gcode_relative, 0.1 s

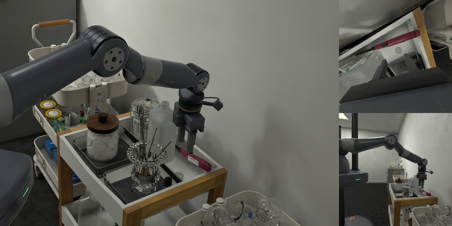R 471 525 710, 0 1 -100, 61 -79 0, 48. Camera 596 -644 1515, -13 85 -51, 97 21 10

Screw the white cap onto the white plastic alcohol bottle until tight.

G91 G1 X-0.1 Y-2.2 Z-11.0 A-0.5 B0.3 C0.0 S48.1
